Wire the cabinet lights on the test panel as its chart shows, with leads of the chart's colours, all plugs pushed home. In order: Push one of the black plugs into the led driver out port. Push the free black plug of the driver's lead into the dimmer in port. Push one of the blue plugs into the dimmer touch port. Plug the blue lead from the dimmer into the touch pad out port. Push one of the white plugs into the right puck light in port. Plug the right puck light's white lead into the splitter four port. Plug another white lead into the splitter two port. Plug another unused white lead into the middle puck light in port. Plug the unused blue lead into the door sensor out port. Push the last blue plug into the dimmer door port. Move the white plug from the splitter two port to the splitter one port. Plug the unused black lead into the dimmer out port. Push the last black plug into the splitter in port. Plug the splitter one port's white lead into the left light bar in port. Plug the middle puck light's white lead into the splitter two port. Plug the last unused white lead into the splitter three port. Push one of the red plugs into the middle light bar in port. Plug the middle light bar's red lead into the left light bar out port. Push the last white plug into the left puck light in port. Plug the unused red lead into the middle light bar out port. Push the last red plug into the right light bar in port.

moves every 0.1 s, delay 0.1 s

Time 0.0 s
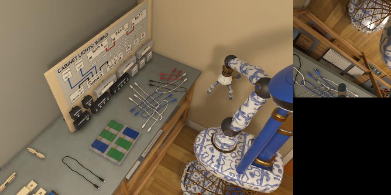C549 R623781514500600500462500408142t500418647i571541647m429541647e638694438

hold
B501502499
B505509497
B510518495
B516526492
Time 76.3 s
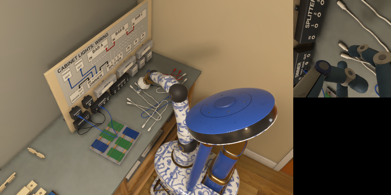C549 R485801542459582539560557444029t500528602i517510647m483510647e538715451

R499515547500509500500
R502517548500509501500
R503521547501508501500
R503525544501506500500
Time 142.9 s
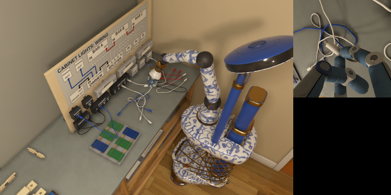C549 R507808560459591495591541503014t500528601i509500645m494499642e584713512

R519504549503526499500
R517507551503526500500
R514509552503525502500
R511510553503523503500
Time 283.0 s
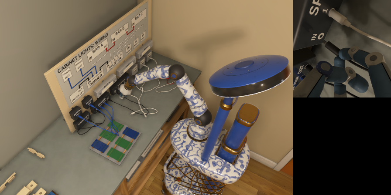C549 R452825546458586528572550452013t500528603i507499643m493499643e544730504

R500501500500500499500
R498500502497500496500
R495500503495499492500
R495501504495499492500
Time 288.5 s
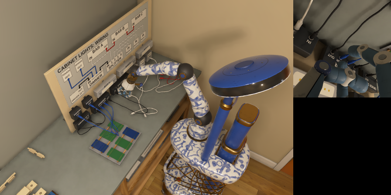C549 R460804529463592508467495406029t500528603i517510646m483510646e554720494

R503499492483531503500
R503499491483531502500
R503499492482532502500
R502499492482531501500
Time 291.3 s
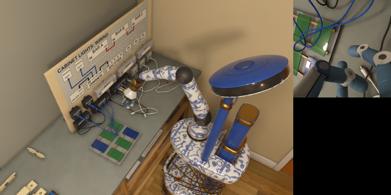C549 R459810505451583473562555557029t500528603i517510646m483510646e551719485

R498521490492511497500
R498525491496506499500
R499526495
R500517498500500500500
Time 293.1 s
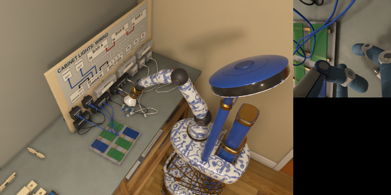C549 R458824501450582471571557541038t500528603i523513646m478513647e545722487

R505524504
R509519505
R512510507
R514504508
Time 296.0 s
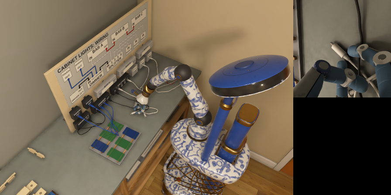C549 R479832513451582471571557541028t500528603i517509646m484509647e551721494

R500503500
R500506499500501500500
hold
R500503499i500502501m499502501
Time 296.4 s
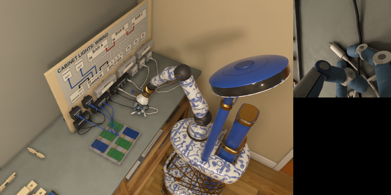C549 R479833513450582472571557541027t500528603i516508646m484508646e550721494

Ri500504502m498505501
Ri501506503m497507502
Ri490499501m509499501
Ri483493491m516493493
hold
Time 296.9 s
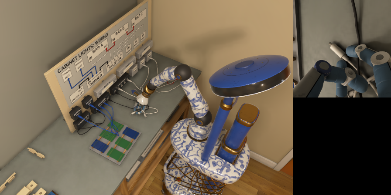C549 R479833513450582472571557541018t500528603i510506646m490506646e550721494

Ri488495491
Ri491499495m508499495
Rm508501496
Rt500500498
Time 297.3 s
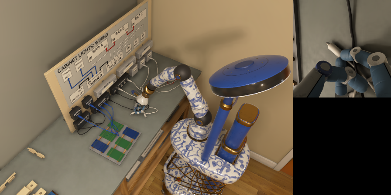C549 R479834513450582472571557541014t500528603i507502642m491503643e550721494

hold
hold
hold
hold
Ri485493489m516493489
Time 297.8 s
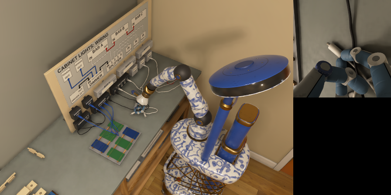C549 R479834513450582472571557541014t500528601i507503642m491503644e550721494

Rt500500501
Rt500500502
Ri484497490m515498491
Rm515499492
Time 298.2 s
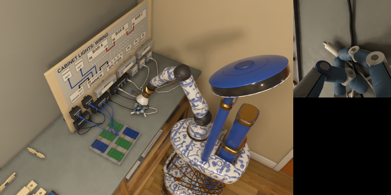C549 R479834513450582472571557541013t500528602i507499641m492499642e550721494

Rt500500498
hold
hold
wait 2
R490489497
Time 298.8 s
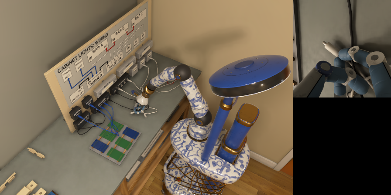C549 R479834513450582472571557541013t500528600i507499641m492499642e550721494

R480477496
R480467504500503499500
R488462516500507497500
R496464524500513495500
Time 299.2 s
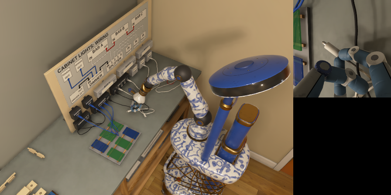C549 R472824514451583473573556538013t500528601i507499641m492499642e552719490

R502469527500519494500
R506473528500524493500
R508475528501525493500
R508481524501523495500
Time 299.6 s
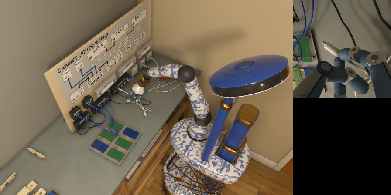C549 R474811526452587487586549515013t500528600i507499641m492499642e556716485

R506487518501518497500
R504493510501510498500
hold
hold
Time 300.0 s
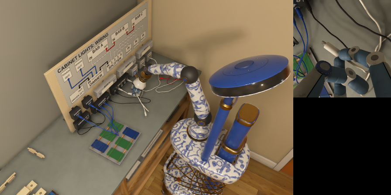C549 R476806533454589498589546497013t500528600i507499641m492499642e558715483

R500500500
hold
B500505500
B500513500
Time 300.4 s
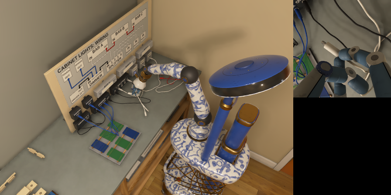C549 R476806533455589498589545497013t500528601i507499641m492499642e558715482

B499522500
B499531501
B499539501
B499544500
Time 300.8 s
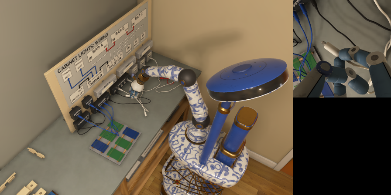C549 R470806523454589498589545497013t500528600i507499641m492499642e551715472

B499548500
R500500500500501500500 B499550501
B499551501
B498549501
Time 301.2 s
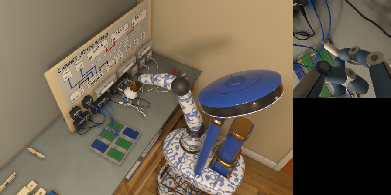C549 R458806506455589498589545496013t500528601i507499641m492499642e539715454

B498545501
B499539500
B500533500
B500524500
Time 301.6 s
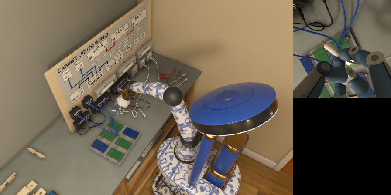C549 R448806491455589499589545496013t500528600i507499641m492499642e530715440

B499515500
hold
hold
hold
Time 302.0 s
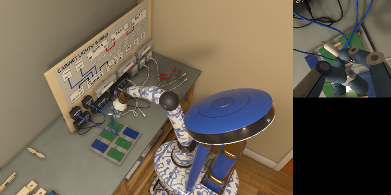C549 R446806486455589499589545496013t500528600i507499641m492499642e528715437

hold
hold
hold
R498496506500507499500
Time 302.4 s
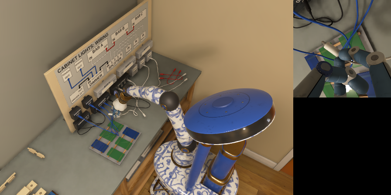C549 R446806486455589498589545496013t500528601i507499641m492499642e528715437

R497493512501516498500
R495490519501523499500
R493488524502527500500
R490488528502526501500
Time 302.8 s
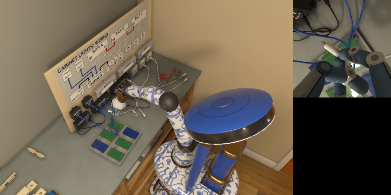C549 R445803491457590508587544479013t500528600i507499641m492499642e527715435

R486489530503523501500
R481491533502516501500
R477493533502510501500
R476496529
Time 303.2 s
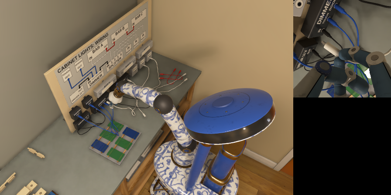C549 R439799504461589523576546454013t500528600i507499641m492499642e519719435

R478499522
R486500512
R495500504500500501500
hold
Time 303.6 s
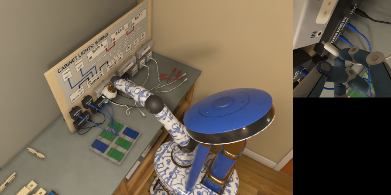C549 R430798514461589526574546451013t500528600i507499641m492499642e509726440

hold
R498499503497500496500
R497499506494499491500
R497500507494499491500
